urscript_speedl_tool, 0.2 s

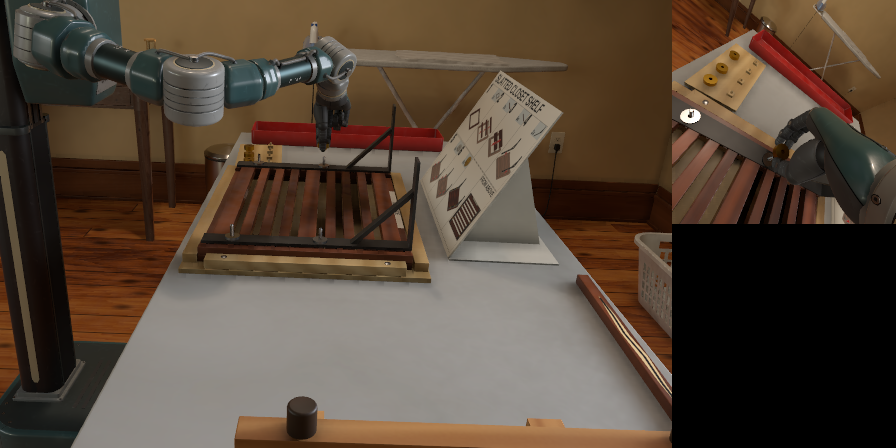R -11 369 1376, 0 100 0, 2 0 100, 17, tips 15 31 124, 24 62 125, 6 63 125, -10 43 56, -22 41 51. Base. Camera 464, 2 38 93, 100 -5 0

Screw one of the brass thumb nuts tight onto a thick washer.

speedl(in_tool([-0.010, -0.015, 0.004, 0.01, 0.01, -0.03]), a=5)
rq_move(250)
set_thumb([0.000, 0.000, 0.000])
set_index([0.000, 0.000, 0.000])
set_middle([0.000, 0.000, 0.000])
set_ring([0.000, 0.000, 0.000])
set_little([0.000, 0.000, 0.000])
set_base([0.000, 0.000, 0.00])
